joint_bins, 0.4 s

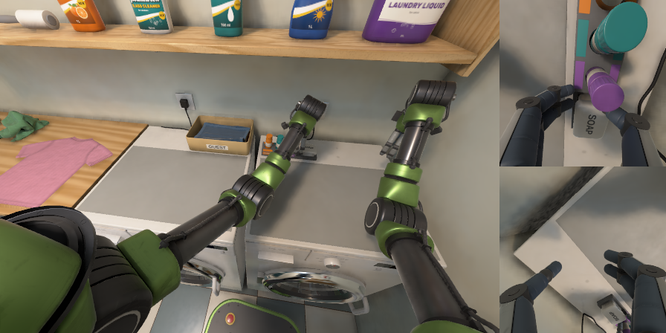R joints 8 58 77 -11 -96 -168, 748 -341 139, 0 0 -100, -90 43 0, 62, tips 0 -40 145, 12 39 146, -12 39 146. L joints -22 57 61 -18 -83 -154, 760 -17 51, -1 0 -100, 99 13 -1, 25, tips 0 22 146, 12 -20 146, -12 -20 147. Torso joints 427. Base. Camera 113 20 583, 66 19 -73, 27 -96 0

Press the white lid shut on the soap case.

128 128 128 128 128 128 126 128 128 128 128 128 128 128 128 128 128 129 129 128 126 127 50 128 128 127 128 128 128 128 128 128 128 128 128 128
